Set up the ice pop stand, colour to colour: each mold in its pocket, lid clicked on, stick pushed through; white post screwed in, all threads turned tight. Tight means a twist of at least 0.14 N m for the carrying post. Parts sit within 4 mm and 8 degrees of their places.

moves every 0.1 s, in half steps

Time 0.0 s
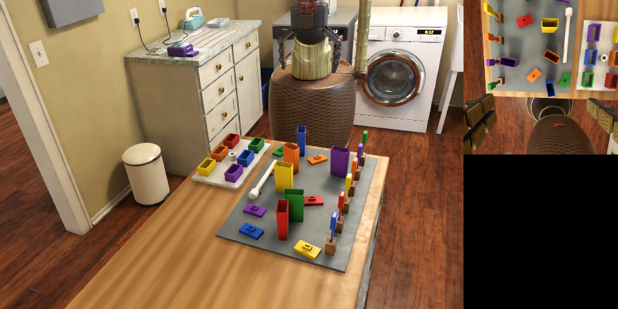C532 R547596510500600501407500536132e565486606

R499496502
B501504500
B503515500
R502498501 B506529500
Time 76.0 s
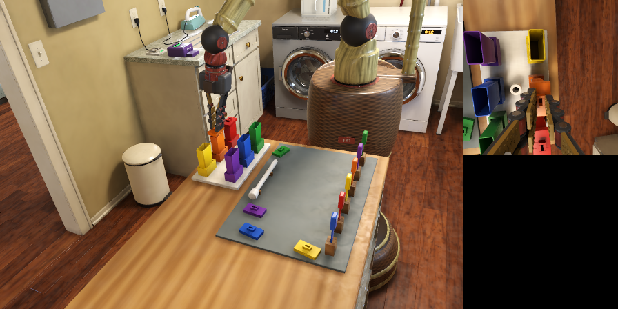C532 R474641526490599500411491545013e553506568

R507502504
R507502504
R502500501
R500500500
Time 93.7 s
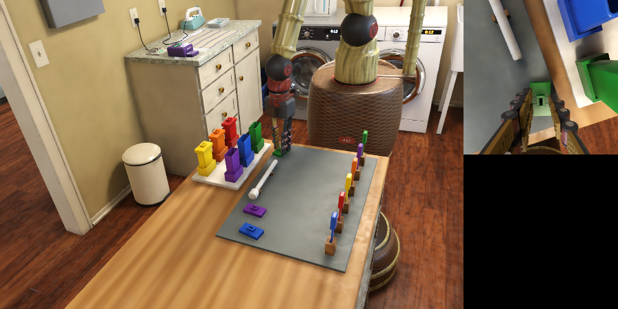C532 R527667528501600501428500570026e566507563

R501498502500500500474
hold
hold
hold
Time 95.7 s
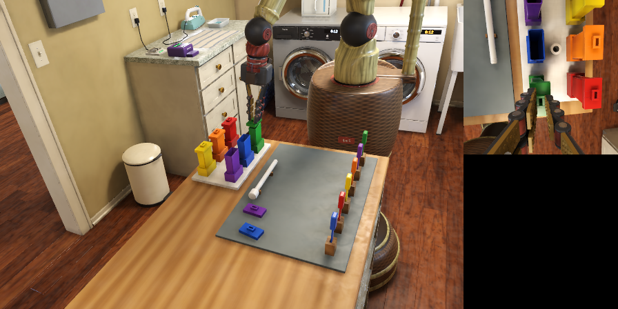C532 R506640536490599500411491545013e574496577

hold
hold
hold
R502504501
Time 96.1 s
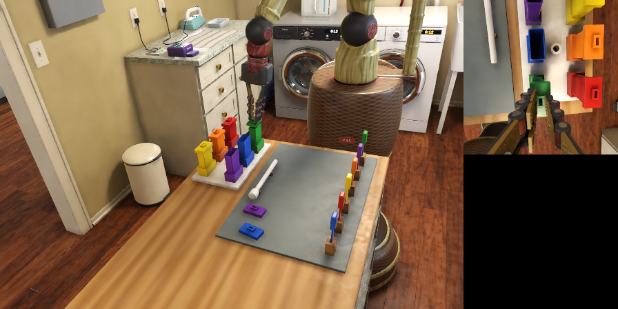C532 R506640536489599500411490545013e574496577

R505508503
R505506503
hold
R500498500
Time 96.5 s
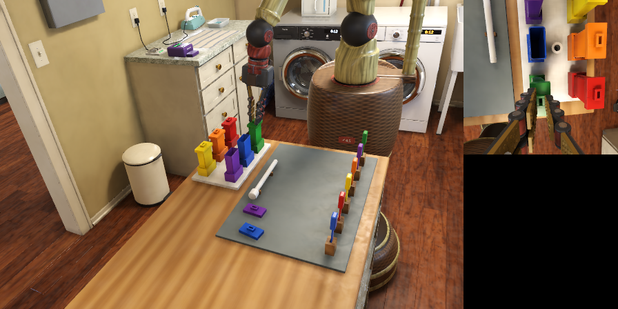C532 R507642536489599500411490545013e574496577

R498498499
R498500501
R501504502499500498500
R503504503500500494500
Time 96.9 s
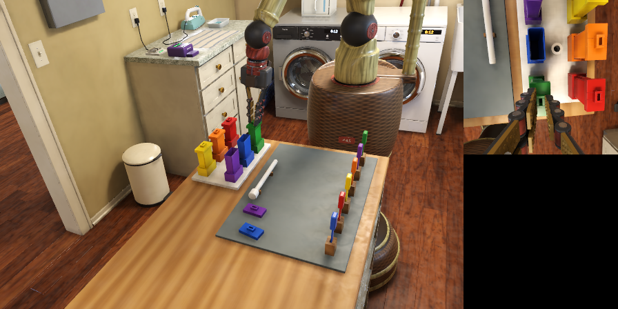C532 R506643536491600500411492545013e573497576

R501502504501500487500
R499500502500500485500
R498502501499500488500
R502508501500500492500
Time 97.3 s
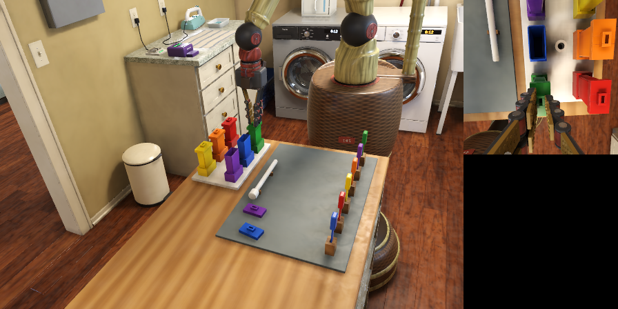C532 R506644536501600500411500545013e568499575

R505514503
R507518502
R507520504
R505522505
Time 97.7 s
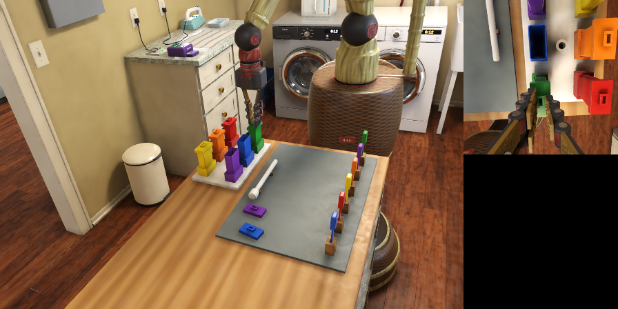C532 R506644536501600500411501545013e567499574

R505520505
R503510503
R503500503
R503498503
R503498503
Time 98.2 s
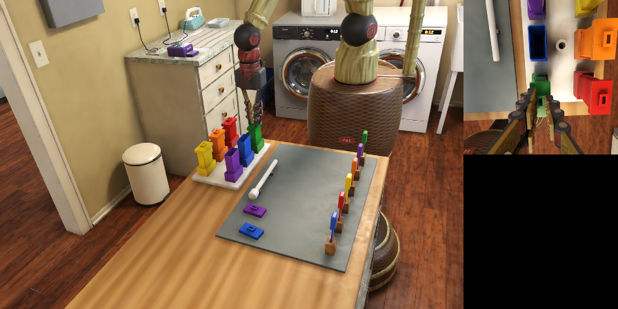C532 R506644536501600500411501545013e567499575

hold
hold
R502498501501500502513
hold
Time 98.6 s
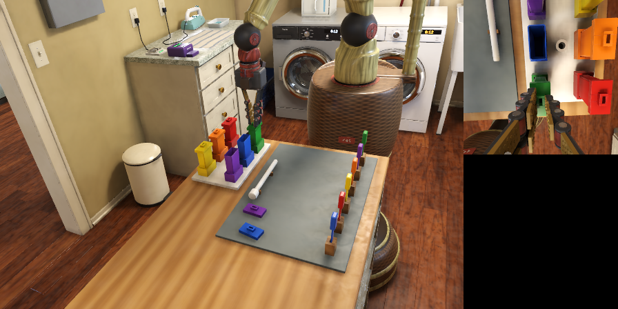C532 R506644536501600500411501545013e567499575

R502498501500500500500
hold
hold
hold
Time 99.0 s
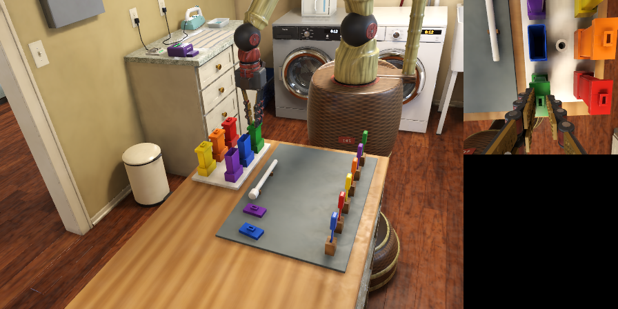C532 R506644536501600500411501545019e567499575

hold
hold
R503482495500498500500
R502454483500496500500
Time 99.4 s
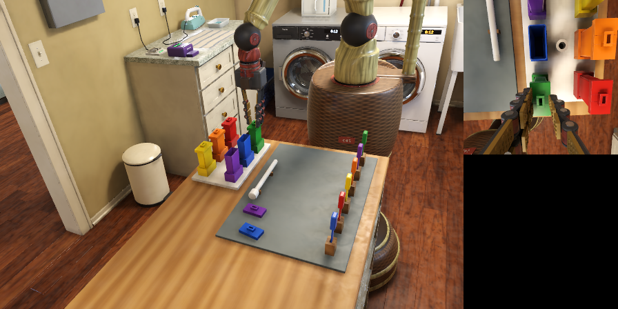C532 R506643535501600500410501544026e568499575

R498450451500486500500
R495478408500470500500
R491508378500460500500
R489520369500454500500
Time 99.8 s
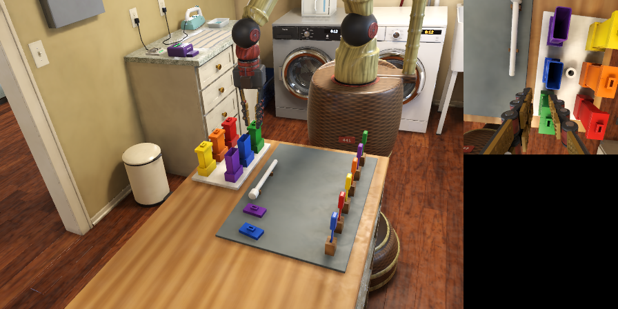C532 R505638521501600501405501530026e566501567

R492520372498450501500
R494518375496446501500
R495516377496444501500
R493518376498444501500
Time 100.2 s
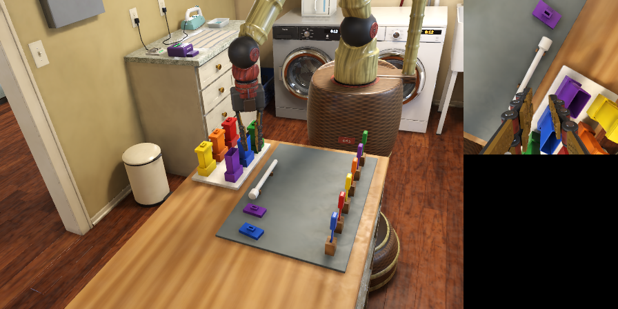C532 R502643490501600501401501487026e560510550

R492520374498444501500
R490520373496444501500
R490520374496446501500
R492520374496448501500
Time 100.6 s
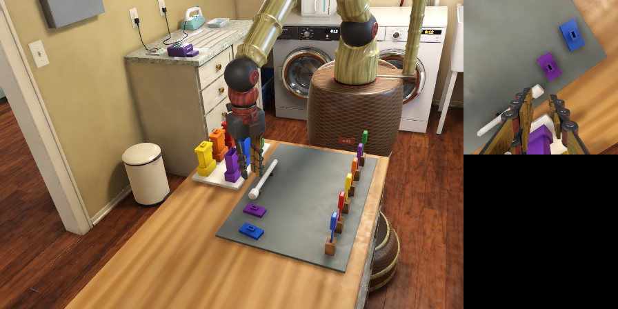C532 R499648462501600501415502448026e555525533

R493524376496452501500
R492530380496454501500
R493540403499464502500
R497548439499478502500
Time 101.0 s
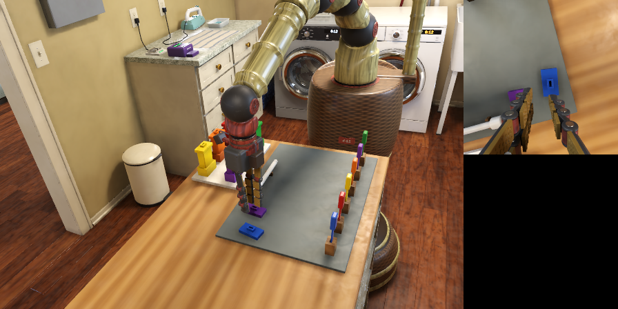C532 R497656436501600502437502423026e551546517

R499540471496490501500
R498516494
hold
R501496504
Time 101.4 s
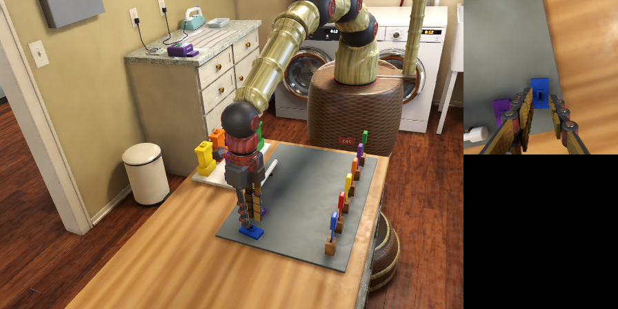C532 R497661433501600500440501420026e551551515

hold
R502508499
R502522501
R503528503
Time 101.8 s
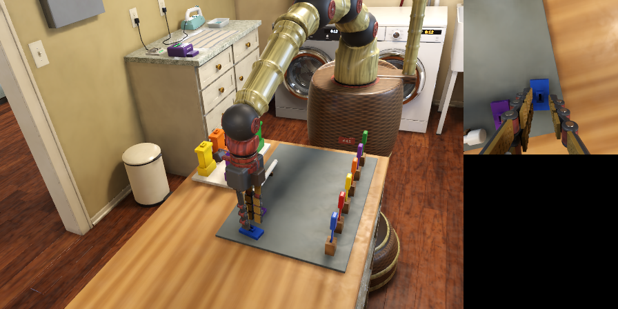C532 R497663432501600500440501420026e550553514

R503522503
R502512501
hold
hold
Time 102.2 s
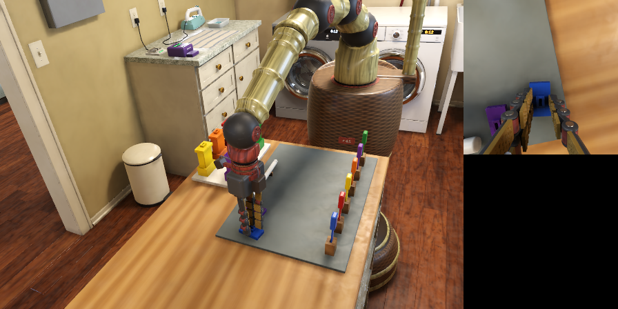C532 R497668432501600500440500420026e550555514

hold
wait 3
R503494503
hold
hold
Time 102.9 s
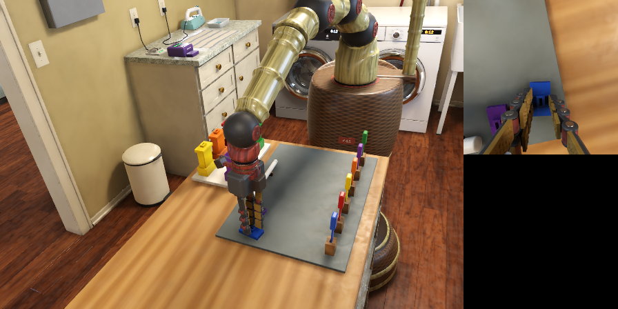C532 R497668432501600500440500420026e550555514

hold
R501496504500500500474
hold
hold
hold
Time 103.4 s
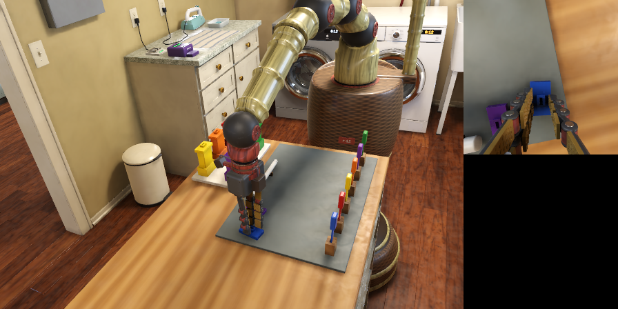C532 R497668433501600500440501420022e550555514

hold
hold
hold
hold
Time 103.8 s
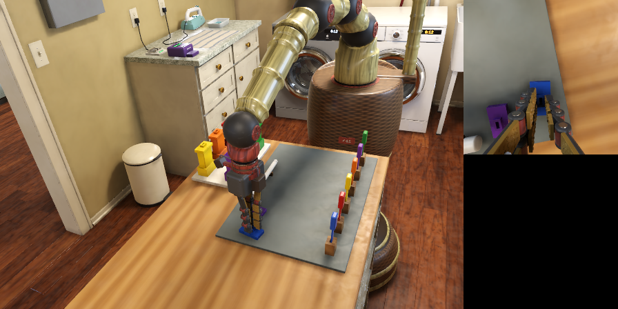C532 R497668433501600500440501420013e550555514

R503492503
R504464514500506500500
R502436532498514501500
R501424568498528501500
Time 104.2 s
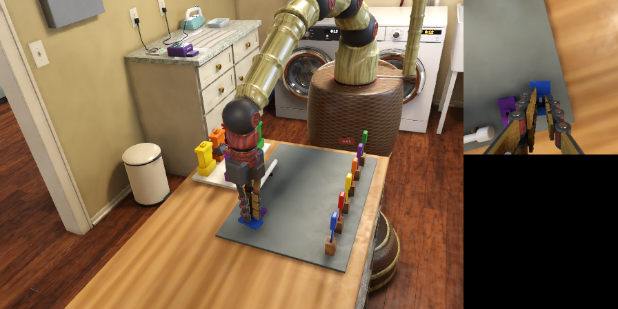C532 R497659437500600499434499425013e551547517

R501432601498544501500
R501444615496554501500
R500452618496558501500
R500458620498562501500
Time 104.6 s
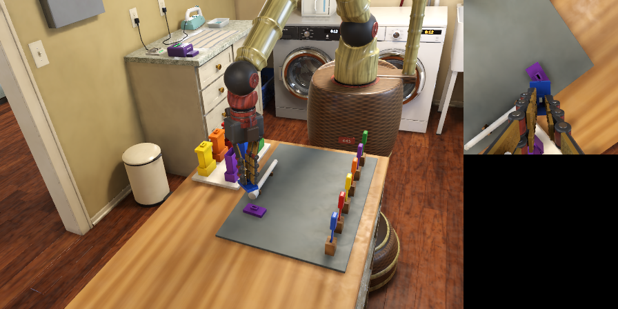C532 R497648462498600495409496458013e555525534

R500458620501564502500
R500456620501564502500
R500454620499564502500
R501454622501562504500
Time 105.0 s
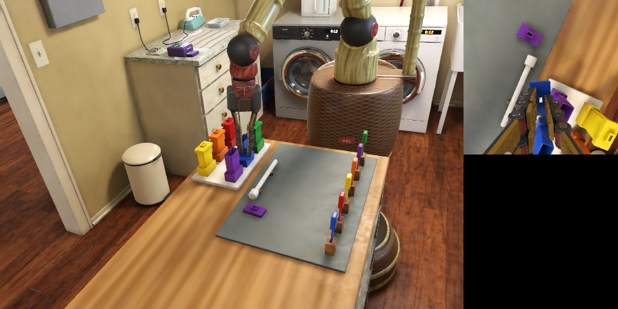C532 R497640485494600495400494499013e561510551

R501458622501560504500
R500472620501554504500
R501490614503546503500
R500520579502530501500
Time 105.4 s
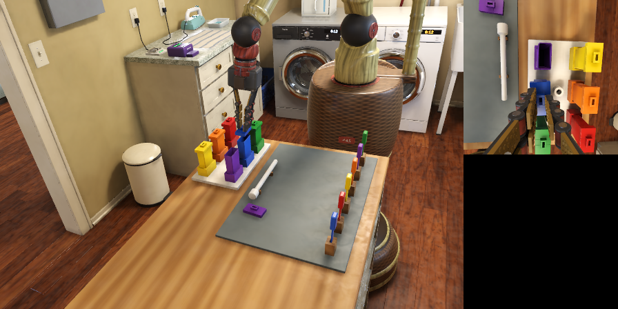C532 R497634513490599499409491541013e568501566

R499542537502514501500
R499536513
hold
hold
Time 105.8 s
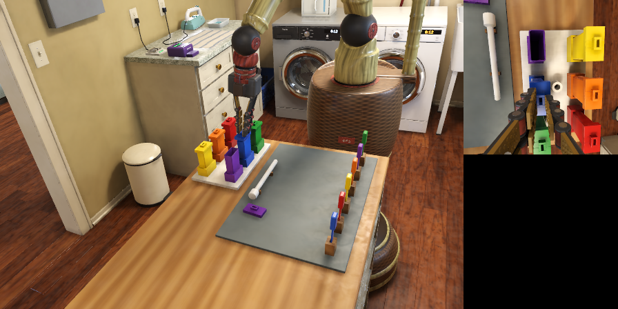C532 R496641515489599500411490544013e566502566

hold
hold
R502496501500502500500
R504500501
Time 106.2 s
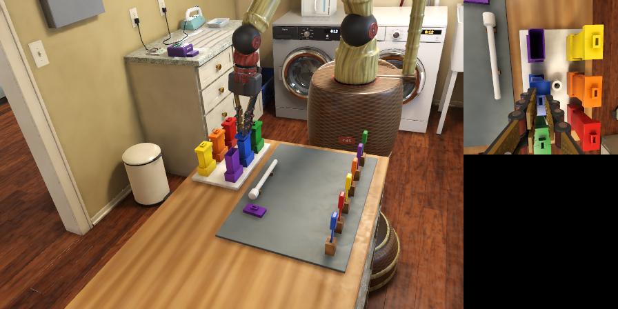C532 R497640516489599500411490545013e566502566

R507504502
R507504502
hold
R501498502
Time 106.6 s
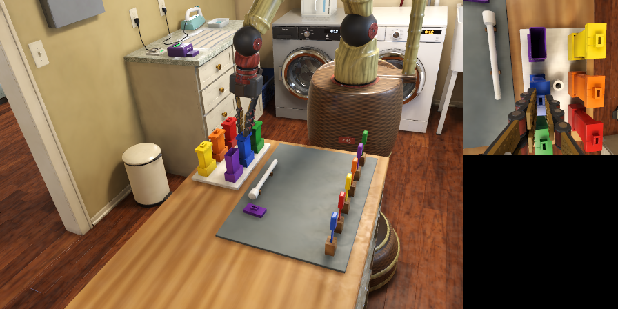C532 R497641516489599500411490545013e566502566

R498498501
R498500501
R500502500
R502502501499500496500
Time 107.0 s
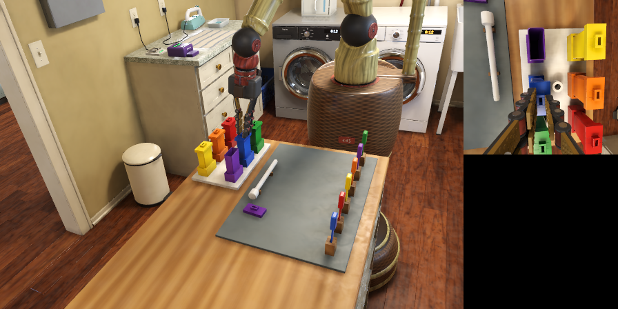C532 R496642516489599500411490545013e565503565

R502502501499500490500
R501502502501500487500
R499500502500500485500
R501504502499500490500
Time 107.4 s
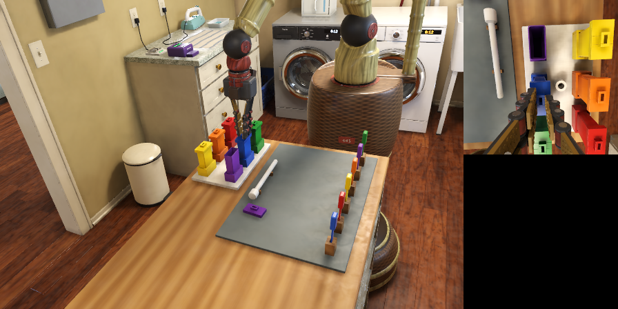C532 R496643516500600500411500545013e561505564

R503512503
R507514502499500498500
R507520504
R505522505
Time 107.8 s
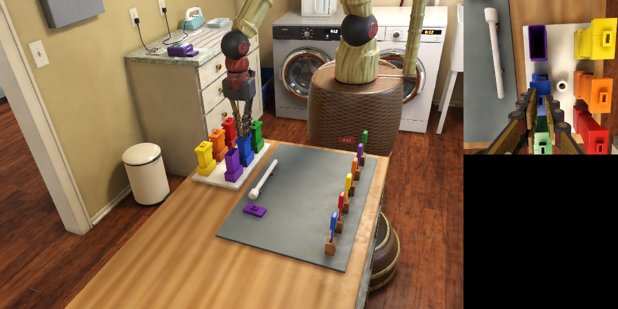C532 R496644516501600499411501545013e559506564

R505522505502500499500
R505514503
R505502503
R502496501
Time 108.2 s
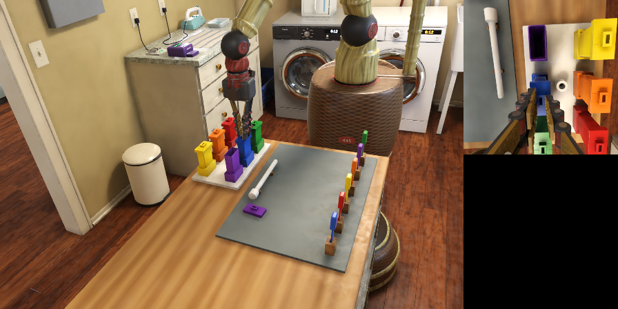C532 R496644516501600500411500545013e559506564

hold
R503496503
hold
hold
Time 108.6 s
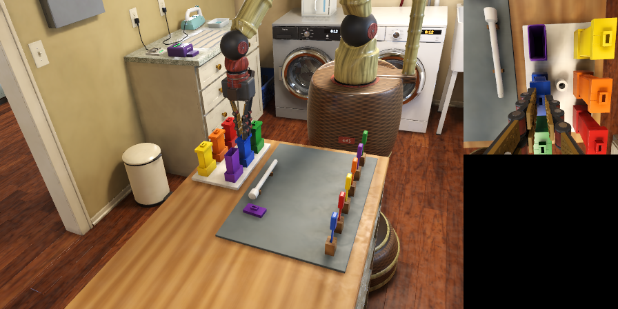C532 R496644516501600500411501545013e559506564

hold
R504496501500500500513
hold
R502496501
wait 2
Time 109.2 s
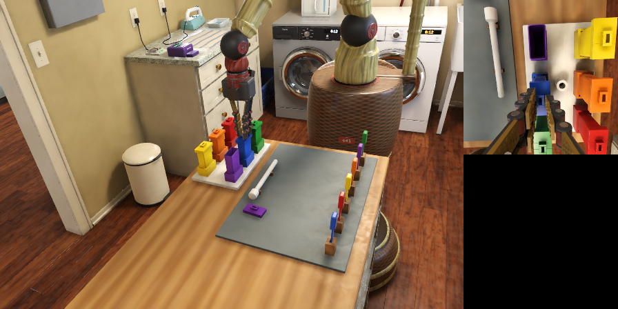C532 R496644516501600500411501545014e559506564

hold
hold
hold
R503492497
R504472484500492500500
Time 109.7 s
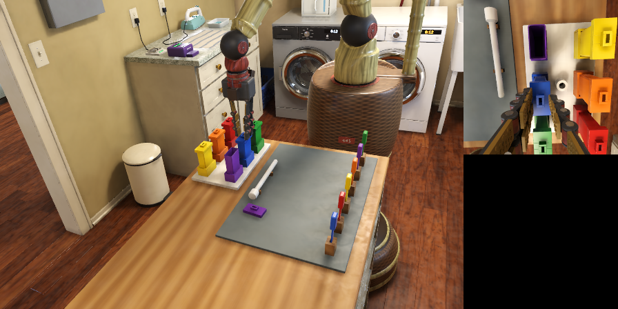C532 R496644516501600500411501545026e559505564

R505454464500482500500
R509470430500460500500
R512502402500440500500
R509524392500430500500
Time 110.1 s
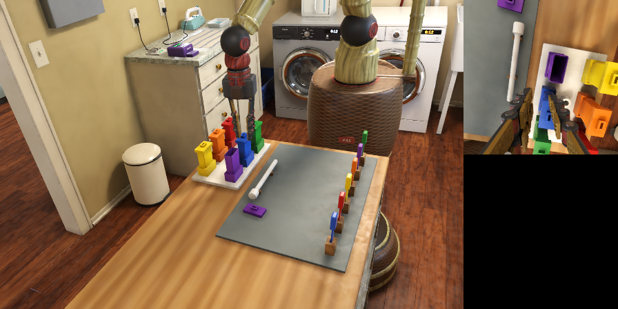C532 R497638505501600501403501524026e560507557

R508526397498428501500
R509526407498426501500
R510524411498426501500
R511524408498428501500
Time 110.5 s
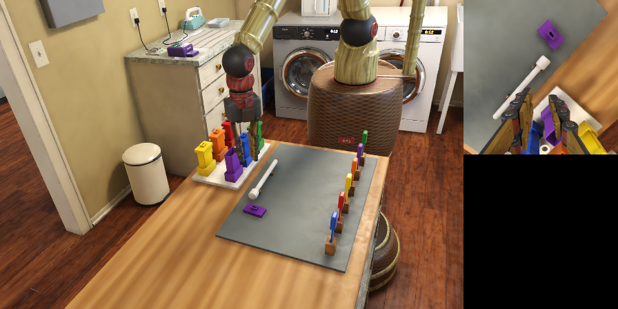C532 R498645480501600501407502463026e556517544

R510528402496428501500
R509538400498430501500
R508544405498436501500
R508552434498456501500
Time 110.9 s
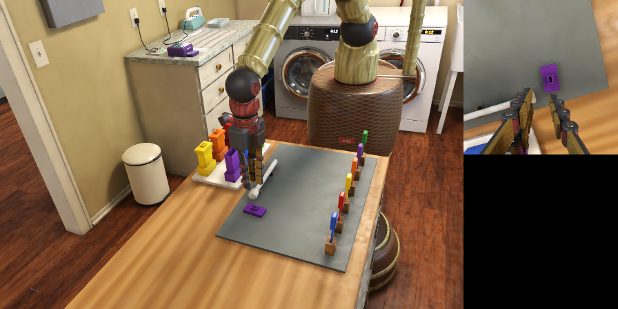C532 R500654458501600502438502421026e554530530

R506548466496476501500
R502528491
hold
hold
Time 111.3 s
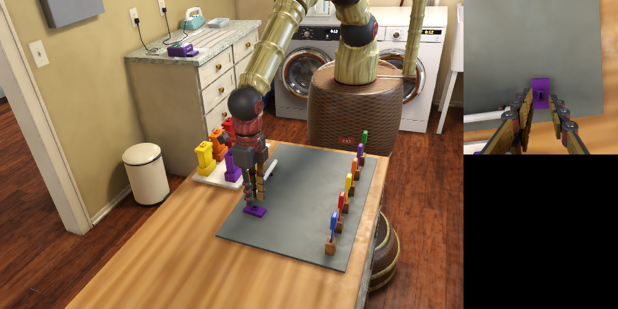C532 R500661453501600501447501415026e553535526

R502496501
R502498499500500500500
hold
R502506501
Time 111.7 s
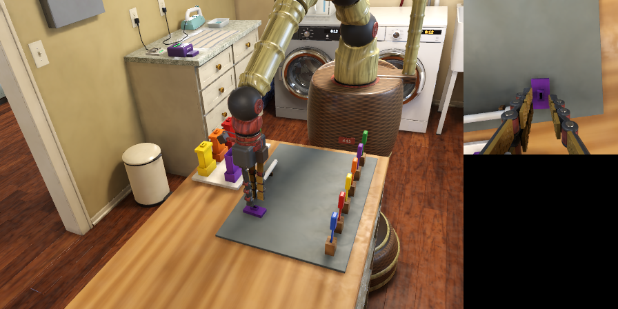C532 R500661453501600500447501415026e553536526

R502522501
R502530501
R502524501
R502514501
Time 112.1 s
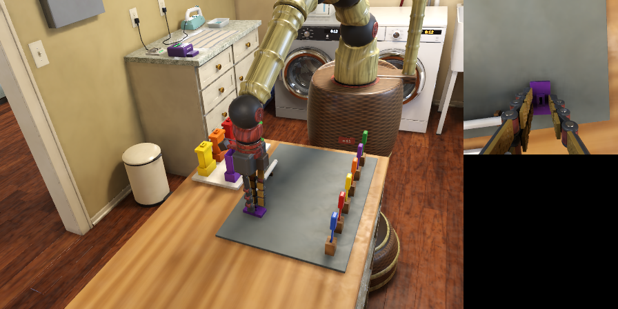C532 R500667453501600501447501415026e552539524

hold
hold
R501496502500500500474
hold
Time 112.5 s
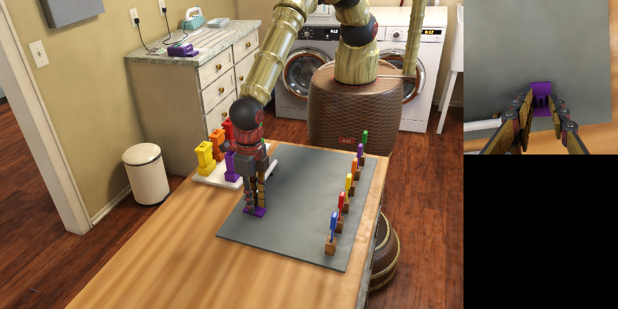C532 R500668453501600500447501415026e552539524

hold
hold
hold
hold
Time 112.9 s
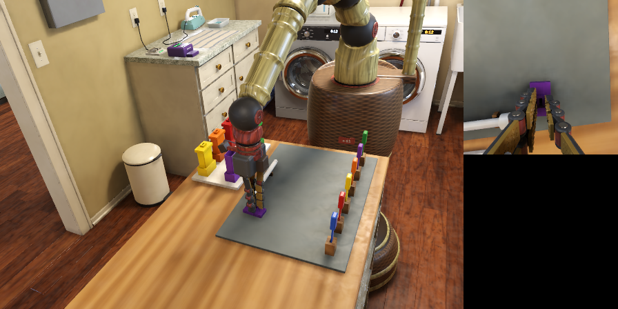C532 R500668453501600500447501415013e552539524

hold
hold
R502490501
R503460503
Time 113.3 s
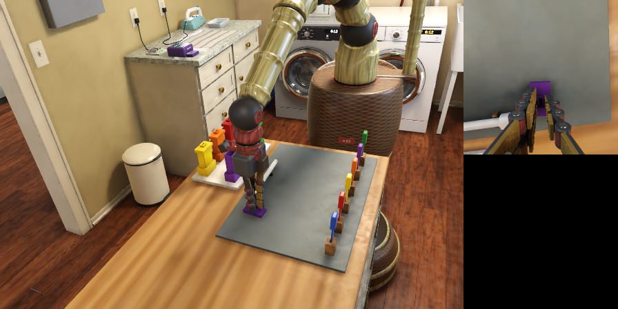C532 R500668453501600500447501415013e552539524

R501426510500504500500
R494404524498528501500
R490406542496554501500
R485420553494566502500
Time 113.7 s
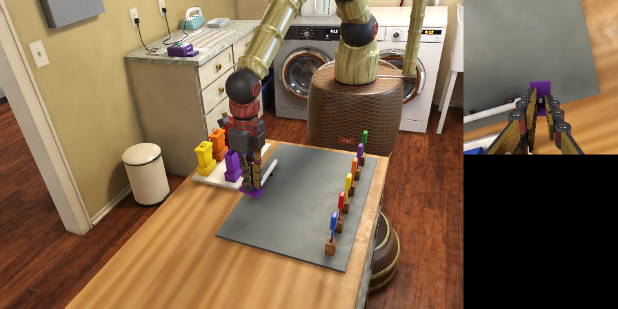C532 R499650458500600498430499428013e555527532

R483440560496572501500
R480460567497574503500
R479472570497574503500
R480480573499574502500
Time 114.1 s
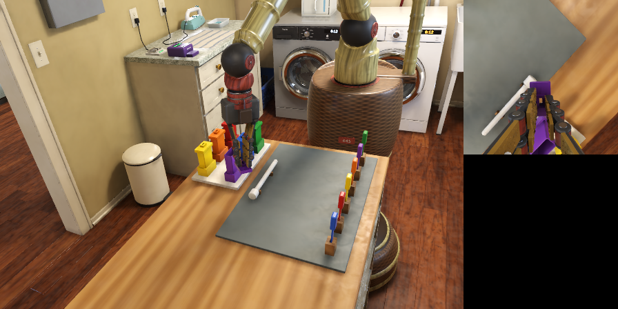C532 R495641470496600496405495469013e557516543

R478482576499574504500
R476486581500574506500
R478490582499570504500
R481502569501554504500
